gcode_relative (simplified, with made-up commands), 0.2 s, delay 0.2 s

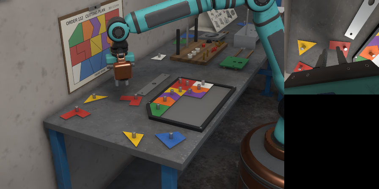R 765 363 854, -1 0 -100, -88 -47 1, 30. Base. Camera 187 1612 1465, 33 -84 -44, -94 -35 -4

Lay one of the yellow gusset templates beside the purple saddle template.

G91 G1 X29.7 Y11.9 Z-3.7 A0.3 B-0.2 C0.4 S29.6
